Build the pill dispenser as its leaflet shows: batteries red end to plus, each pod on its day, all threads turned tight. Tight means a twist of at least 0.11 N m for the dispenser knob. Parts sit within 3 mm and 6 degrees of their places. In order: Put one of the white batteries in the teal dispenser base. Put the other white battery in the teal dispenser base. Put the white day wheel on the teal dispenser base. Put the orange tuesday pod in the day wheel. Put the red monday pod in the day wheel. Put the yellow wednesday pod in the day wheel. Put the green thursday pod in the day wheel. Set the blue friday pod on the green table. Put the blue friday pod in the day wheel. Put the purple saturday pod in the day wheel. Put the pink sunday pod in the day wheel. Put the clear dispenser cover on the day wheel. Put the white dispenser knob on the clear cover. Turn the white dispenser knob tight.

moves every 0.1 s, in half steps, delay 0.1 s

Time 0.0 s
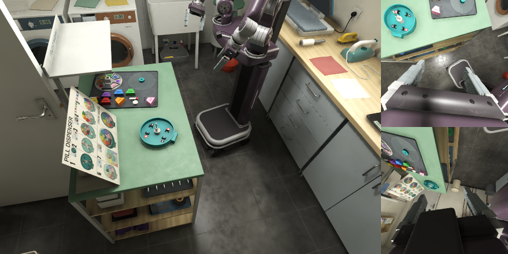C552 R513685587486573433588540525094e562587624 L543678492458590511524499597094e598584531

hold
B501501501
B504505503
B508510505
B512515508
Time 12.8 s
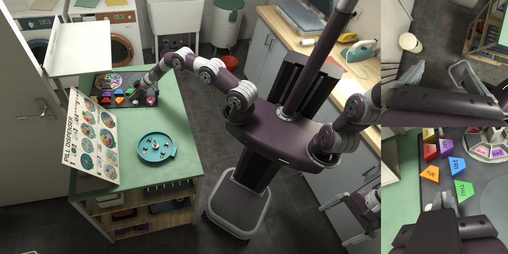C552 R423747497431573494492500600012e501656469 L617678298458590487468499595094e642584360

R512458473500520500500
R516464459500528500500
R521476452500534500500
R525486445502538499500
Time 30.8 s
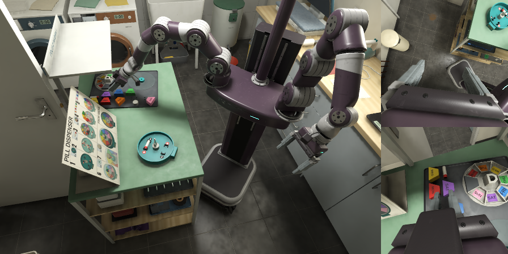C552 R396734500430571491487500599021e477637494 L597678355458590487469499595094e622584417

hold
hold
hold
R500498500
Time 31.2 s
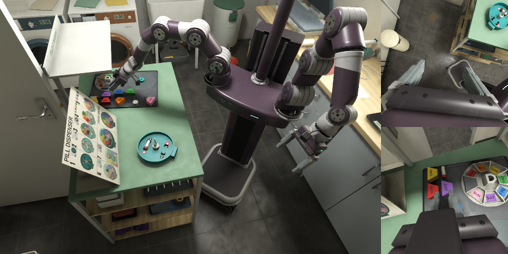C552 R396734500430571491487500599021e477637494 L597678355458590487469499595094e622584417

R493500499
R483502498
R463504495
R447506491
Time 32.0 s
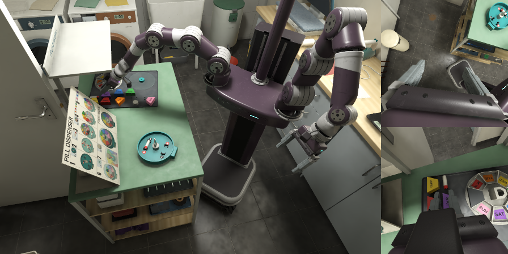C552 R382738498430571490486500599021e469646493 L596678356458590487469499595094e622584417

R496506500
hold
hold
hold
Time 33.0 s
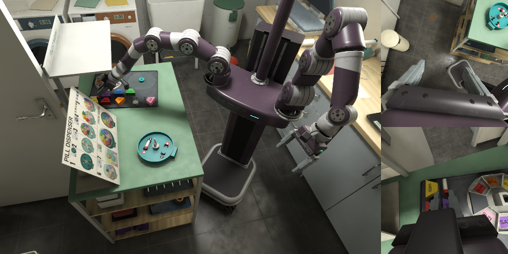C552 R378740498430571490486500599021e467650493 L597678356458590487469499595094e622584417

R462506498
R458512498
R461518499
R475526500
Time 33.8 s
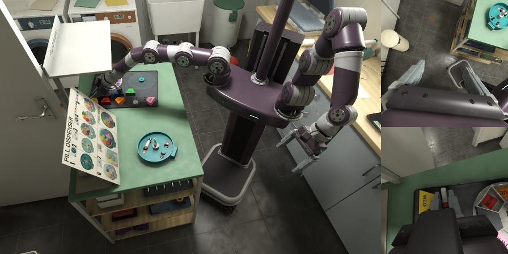C552 R368749498430571490486500599021e464666492 L597678355458590487469499595094e622584417

R503500501
hold
hold
hold
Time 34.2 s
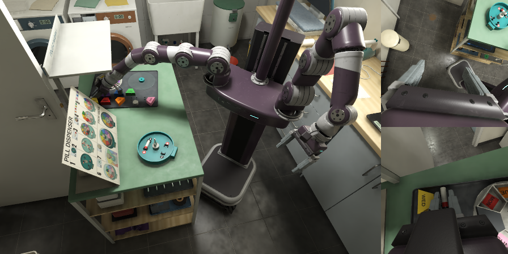C552 R368750498430570490486500599021e464667492 L597678355458590487469499595094e622584417

R502498499500500500479
hold
hold
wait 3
R503484501
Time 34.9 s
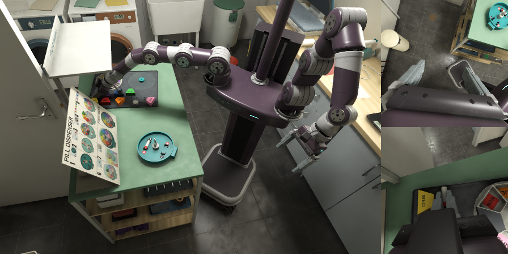C552 R368750498430571490487500599013e464667492 L597678355458590487469499595094e622584417

R504468500
R511450499
R524446494
R547454486500496500500
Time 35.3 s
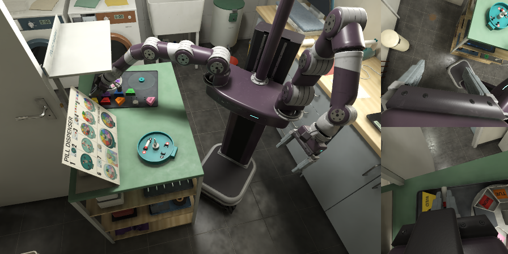C552 R370742497429570491487500599013e464657492 L596678355458590487469499595094e622584417

R570468477
R584480474500494500500
R591488470501494497500
R594494468499492498500
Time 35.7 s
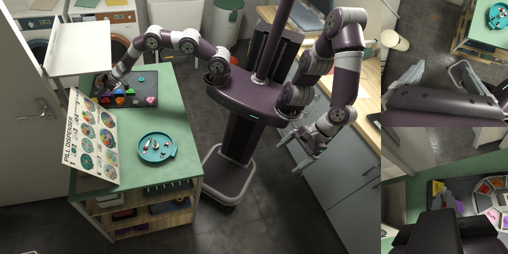C552 R383737493429570489484500599013e468646491 L597678355458590487469499595094e622584417

R597496465499492498500
R599498464500490500500
R600500461500488500500
R602500457499488498500
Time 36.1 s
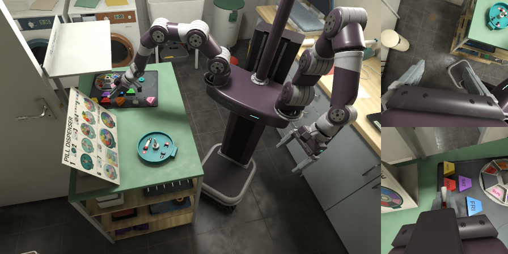C552 R402736486430570485478499598013e476636489 L597678356458590487469499595094e622584417

R603500455499486498500
R603502450500484500500
R602502446500484500500
R602502444499482498500
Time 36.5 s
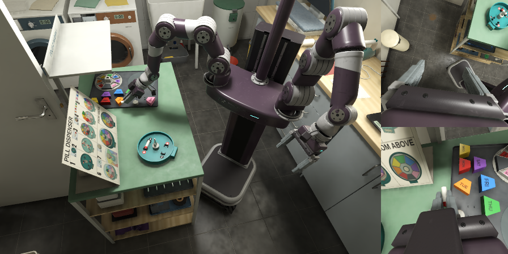C552 R423736476432570478469499595013e483630486 L597678356458590487469499595094e622584417

R599502443499478498500
R597502440499474498500
R595502436498472501500
R592502431498470501500
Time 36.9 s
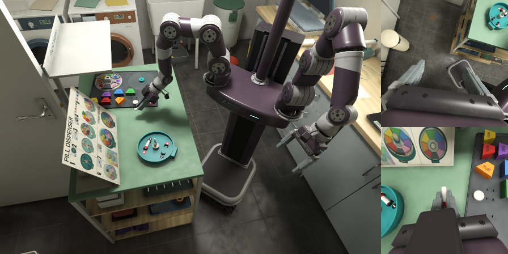C552 R445737462438571467452499588013e489627481 L597678355458590487469499595094e622584417

R589502426498468501500
R583502422499464498500
R578502422499462498500
R571502422499460498500
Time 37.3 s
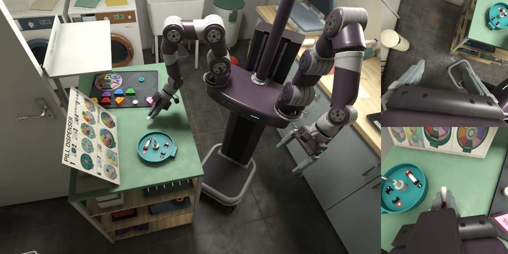C552 R460737448446571455435499576013e491627475 L597678355458590487469499595094e622584417

R565502419497460499500
R557500416497460499500
R550500413500460500500
R544502410500460500500
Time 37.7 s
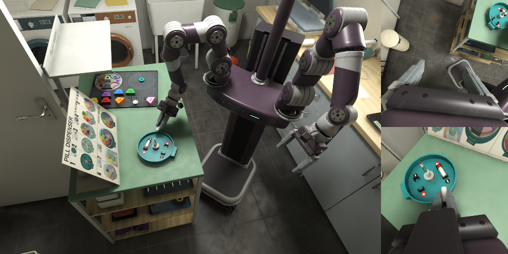C552 R472738431460571442417499556013e492628466 L597678355458590487469499595094e622584417

R537504406497462499500
R528508409497466499500
R518512417499472498500
R511516441500480500500
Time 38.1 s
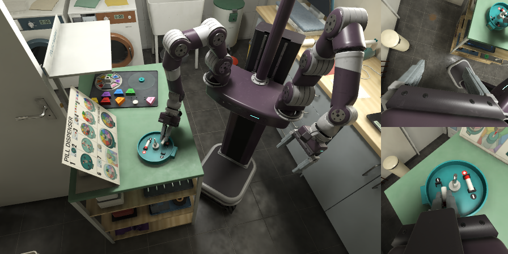C552 R479740410478571433405500531013e494629450 L597678355458590487469499595094e622584417

R507516467500488500500
R505510488
hold
hold
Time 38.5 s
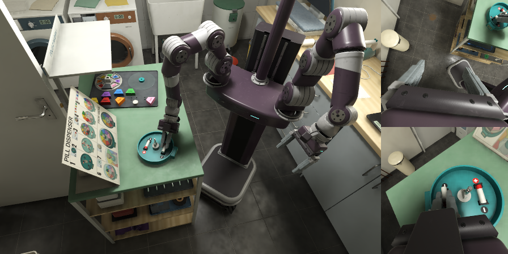C552 R480742406481571432404500526013e494632447 L597678355458590487469499595094e622584417

hold
hold
hold
R499500503
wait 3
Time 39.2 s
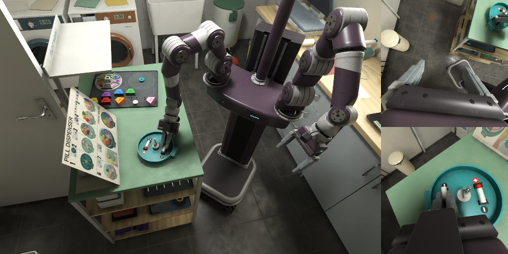C552 R480742406481571432404500526013e494632447 L597678355458590487469499595094e622584417

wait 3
R500502504510500497500
R500508504519502494500
R502510504519502497500
R503510501512500498500
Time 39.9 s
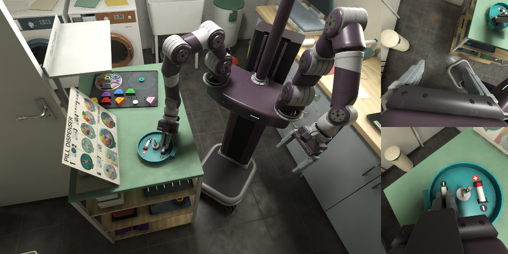C552 R480744406483578439404500527013e495630445 L597678355458590487469499595094e622584417

R500504500506500499500
R499502498502500499500
R499502498490500503500
R500504500482500505500
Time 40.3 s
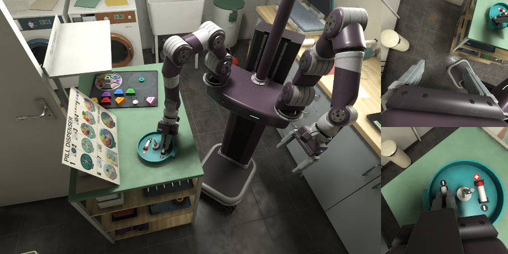C552 R479745406483579441404500527013e495630444 L597678355458590487469499595094e622584417

R501508502481500506500
R502510504484500504500
R501508502
R501504502
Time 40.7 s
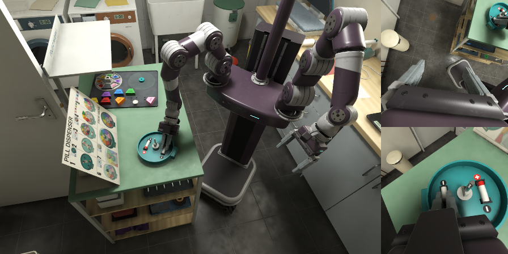C552 R479747406481570432404500527013e492637447 L597678355458590487469499595094e622584417

hold
R501500502500500500500
hold
hold
R501500502500500500513
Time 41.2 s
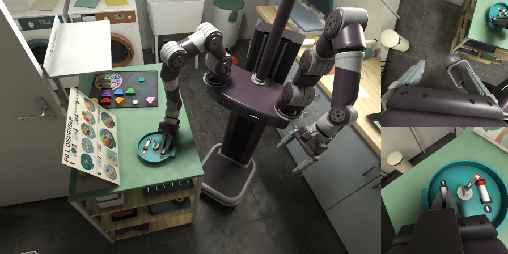C552 R479747406481570431404500527013e492637447 L597678355458590487469499595094e622584417

hold
hold
hold
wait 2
R501486502
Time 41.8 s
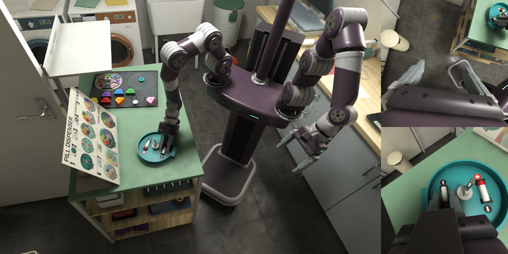C552 R479747406481570431404500527026e492638447 L597678355458590487469499595094e622584417

R501470502
R500452504
R498442513500502500500
R489450538500510500500
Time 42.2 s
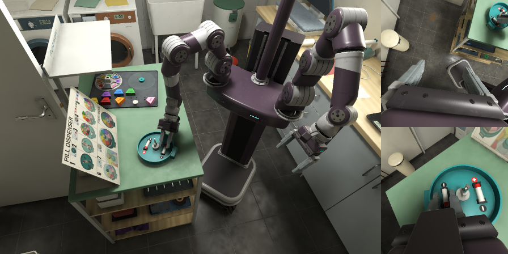C552 R479740407480570432404500527026e494632448 L597678355458590487469499595094e622584417

R480468563500520500500
R470484583500526500500
R464492593500530500500
R460498597500534500500
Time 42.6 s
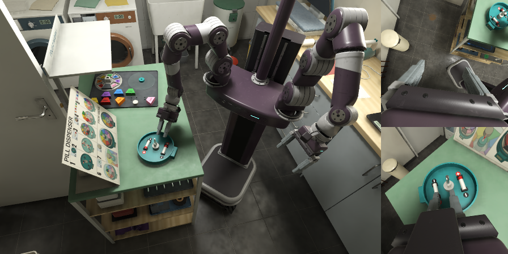C552 R475734420471570435409500541026e494625457 L597678355458590487469499595094e622584417

R457500599500536500500
R456502602500538500500
R451502602500540500500
R447502602502540499500
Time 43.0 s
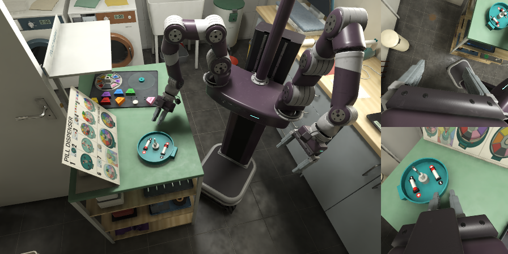C552 R466734441455570444422500563026e492624472 L597678355458590487469499595094e622584417

R442502603502540499500
R440502602503538501500
R439502600503536501500
R438502598500534500500
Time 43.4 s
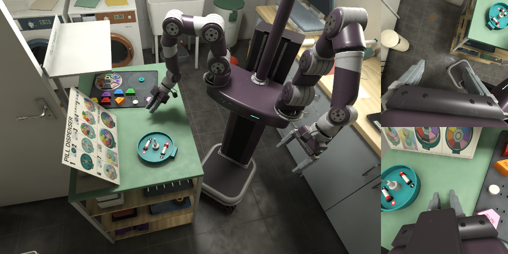C552 R454735462442570458441500581026e491625485 L597678355458590487469499595094e622584417

R437502597500532500511
R434502596502530499500
R430500593503528501500
R429500592503526501500
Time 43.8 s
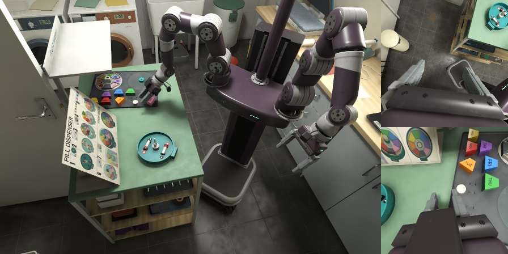C552 R439735484434570473462501593037e489626496 L597678356458590487469499595094e622584417

R429500590502524499500
R426500589500520500500
R425500587501518502500
R425500587503518501500
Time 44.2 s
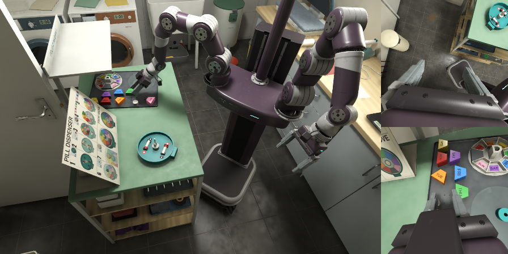C552 R423736503431570482476501597037e485630503 L597678356458590487469499595094e622584417

R424500586502516499500
R424500581500514500500
R424500578501512502500
R426502573503512501500
